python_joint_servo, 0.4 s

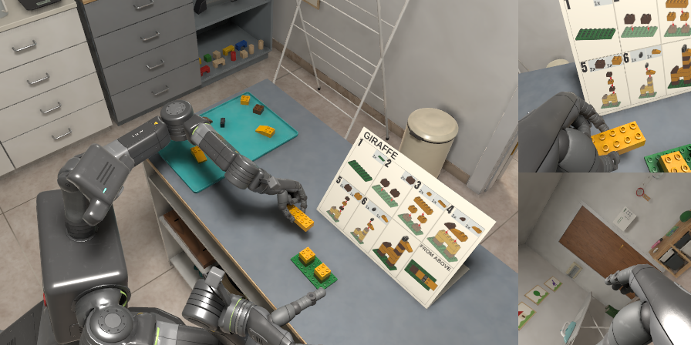R joints 77 20 13 133 -20 -101 77, 451 -446 424, 99 -11 6, -12 -99 10, 96, tips 15 -12 123, 21 106 124, 4 106 125, -13 107 122, -28 104 102. L joints 105 26 -85 101 52 -75 110, 606 -2 96, 18 -47 -87, -93 -35 0, 15, tips 15 -26 124, 16 -67 125, 7 -45 63, -10 -43 55, -22 -42 51. Torso joints 160. Base. Camera 220 -716 1174, 24 62 -75, 94 -35 0
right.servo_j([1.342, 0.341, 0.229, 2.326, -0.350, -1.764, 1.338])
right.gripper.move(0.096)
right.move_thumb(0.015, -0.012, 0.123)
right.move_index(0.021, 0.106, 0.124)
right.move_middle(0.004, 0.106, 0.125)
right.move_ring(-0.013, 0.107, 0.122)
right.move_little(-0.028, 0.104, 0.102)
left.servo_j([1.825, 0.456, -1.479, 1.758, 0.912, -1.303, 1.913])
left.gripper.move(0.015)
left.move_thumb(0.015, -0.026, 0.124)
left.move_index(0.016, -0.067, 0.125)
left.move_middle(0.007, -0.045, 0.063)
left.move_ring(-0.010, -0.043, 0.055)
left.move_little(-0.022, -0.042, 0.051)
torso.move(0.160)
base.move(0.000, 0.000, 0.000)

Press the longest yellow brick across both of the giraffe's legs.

right.servo_j([1.336, 0.340, 0.231, 2.328, -0.348, -1.761, 1.339])
left.servo_j([1.815, 0.185, -1.499, 1.561, 0.879, -1.285, 1.942])
left.gripper.move(0.000)
left.move_thumb(0.017, -0.039, 0.121)
left.move_index(0.017, -0.054, 0.122)
left.move_ring(-0.011, -0.043, 0.055)
left.move_little(-0.021, -0.042, 0.051)
torso.move(0.161)
